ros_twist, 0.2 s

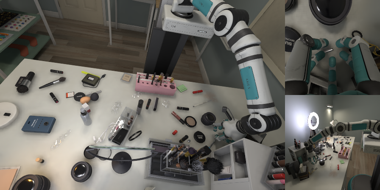R 698 256 42, -19 4 -98, 48 87 -6, 36, tips 0 -27 146, 24 -8 146, 15 21 146, -15 20 146, -25 -8 146. Base. Camera 980 -241 661, -60 8 -80, -6 99 14

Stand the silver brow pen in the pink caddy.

twist: {linear: {x: 0.025, y: -0.010, z: 0.064}, angular: {x: -0.16, y: -0.05, z: -0.67}}
gripper: {position: 0.037}
thumb: {thumb_x: 0.000, thumb_y: 0.000, thumb_z: 0.000}
index: {index_x: -0.012, index_y: 0.000, index_z: -0.003}
middle: {middle_x: -0.007, middle_y: -0.009, middle_z: -0.002}
ring: {ring_x: 0.006, ring_y: -0.007, ring_z: -0.003}
little: {little_x: 0.010, little_y: 0.005, little_z: -0.003}
cmd_vel: {linear: {x: 0.000, y: 0.000}, angular: {z: 0.00}}
